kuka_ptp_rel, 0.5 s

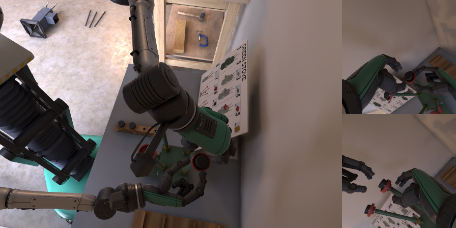R joints 38 1 -47 48 150 -16 -24, 607 132 339, 14 99 5, 97 -12 -20, 34, tips 15 22 124, 24 72 125, 6 72 125, -10 40 66, -21 39 59. L joints 80 29 -79 80 44 -84 64, 611 148 438, -4 11 -99, -96 -29 0, 39, tips 15 -20 125, 24 -74 125, 6 -74 125, -10 -40 66, -22 -39 59. Torso joints 451. Base. Camera 633 -28 883, -26 42 -87, 84 55 2

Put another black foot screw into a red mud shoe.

R: PTP_REL {A1 -9.50, A2 6.50, A3 7.87, A4 10.43, A5 -6.84, A6 -8.50, A7 0.11}
R: GRIP(34.1)
L: PTP_REL {A1 -11.01, A2 34.80, A3 -5.09, A4 37.94, A5 -33.97, A6 23.31, A7 17.21}
L: GRIP(39.5)
